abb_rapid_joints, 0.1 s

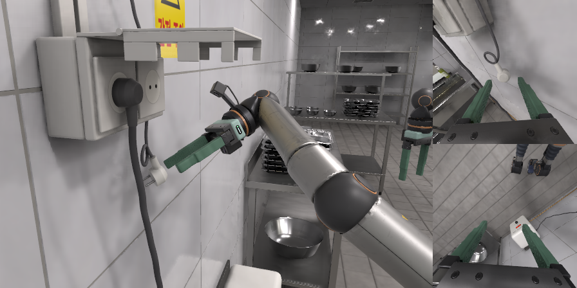R joints 139 28 -126 68 -48 99 -151, 484 -232 1152, 0 0 -100, 0 100 0, 80. L joints 131 31 -118 49 -133 113 65, 501 533 1301, -6 91 -41, 98 -3 -20, 58. Torso joints 299. Camera -30 747 1494, 84 -47 -26, -49 -87 1
T_ROB_R: MoveAbsJ [139.1,28.0,-125.8,67.8,-48.5,99.5,-150.5], vmax, fine, tool0;
T_ROB_R: g_MoveTo 80.0;
T_ROB_L: MoveAbsJ [131.1,31.4,-117.7,48.6,-132.7,113.1,65.4], vmax, fine, tool0;
T_ROB_L: g_MoveTo 58.4;
Set_torso [298.7];

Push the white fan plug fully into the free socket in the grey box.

T_ROB_L: MoveAbsJ [131.2,34.2,-118.5,49.8,-133.6,111.3,64.9], vmax, fine, tool0;
T_ROB_L: g_MoveTo 52.4;
